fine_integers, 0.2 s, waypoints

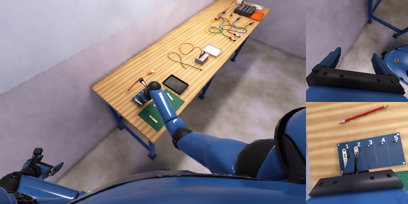R 648 -41 29, 39 30 -87, 61 -79 0, 11. L 308 472 74, 48 7 -88, -44 -84 -31, 94. Base. Head -11 57. Camera 99 -13 806, 53 -10 -84, -19 -98 0
64752,-4096,2855,-27321,-9397,-7200,1082,30810,47172,7376,-27564,7686,-6706,9400,0,0,0,-1892,9960

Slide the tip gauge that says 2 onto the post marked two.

64704,-4110,2622,-27230,-9563,-7246,2782,30789,47206,7291,-27563,7686,-6708,9400,19,-10,11,-1804,9953
